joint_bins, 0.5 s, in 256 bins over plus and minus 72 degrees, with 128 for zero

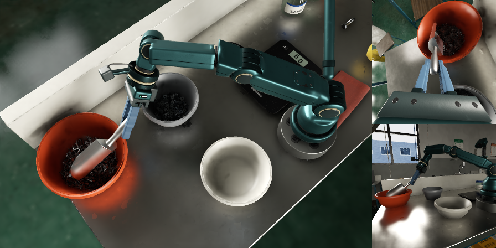R joints 0 55 32 32 74 157, 465 84 143, 31 51 -80, 40 -84 -37, 21. Camera 263 419 936, 7 -41 -91, -100 -9 -3

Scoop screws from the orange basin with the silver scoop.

128 128 128 128 127 129 0
